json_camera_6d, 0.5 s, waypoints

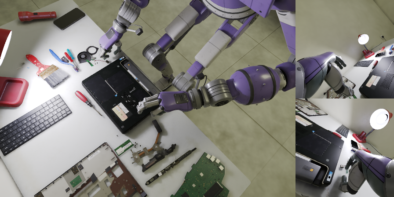R -165 -194 955, -7 46 89, -85 44 -30, 11, tips 18 28 106, 18 66 108, 7 43 74, -10 41 66. L 8 39 699, -66 44 61, 73 17 67, 71, tips 15 -4 125, 24 -89 126, 7 -90 125, -10 -40 66. Base. Camera 788, 8 -45 -89
{"right": {"position": [-0.165, -0.194, 0.955], "rotation": [0.527, 0.773, -0.354, -0.847, 0.442, -0.296], "gripper": 0.011, "thumb": [0.018, 0.028, 0.106], "index": [0.018, 0.066, 0.108], "middle": [0.007, 0.043, 0.074], "ring": [-0.010, 0.041, 0.066]}, "left": {"position": [0.008, 0.039, 0.699], "rotation": [-0.197, -0.880, 0.431, 0.725, 0.165, 0.668], "gripper": 0.071, "thumb": [0.015, -0.004, 0.125], "index": [0.024, -0.089, 0.126], "middle": [0.007, -0.090, 0.125], "ring": [-0.010, -0.040, 0.066]}, "base": [0.000, 0.000, 0.000]}

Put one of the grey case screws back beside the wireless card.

{"right": {"position": [-0.144, -0.219, 0.976], "rotation": [0.136, 0.888, -0.439, -0.988, 0.091, -0.123], "gripper": 0.011, "thumb": [0.018, 0.028, 0.106], "index": [0.018, 0.066, 0.107], "middle": [0.007, 0.044, 0.073], "ring": [-0.010, 0.041, 0.066]}, "left": {"position": [0.008, 0.039, 0.699], "rotation": [-0.197, -0.880, 0.432, 0.725, 0.165, 0.668], "gripper": 0.070, "thumb": [0.015, -0.003, 0.125], "index": [0.024, -0.089, 0.126], "middle": [0.007, -0.090, 0.125], "ring": [-0.010, -0.040, 0.066]}, "base": [0.000, 0.000, 0.000]}
